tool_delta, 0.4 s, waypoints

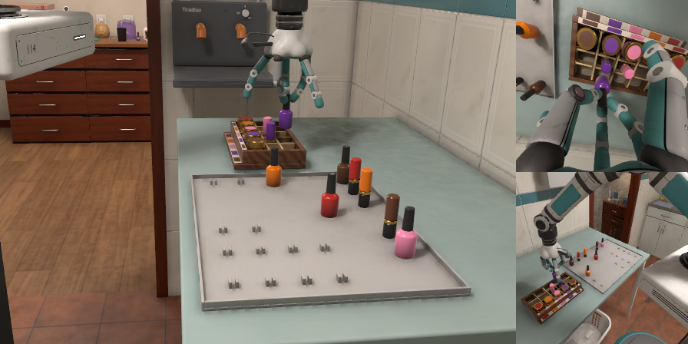R 73 246 1236, 2 100 1, 53 -1 85, 10, tips 0 -13 146, 89 -29 145, 8 11 146, -7 10 147, -95 -31 143. Base. Camera 394, 1 33 94, 100 -3 0

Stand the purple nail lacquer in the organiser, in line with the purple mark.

R500500550500500501490t500511494i500500500m494493495r506492495l500500500 B500500500
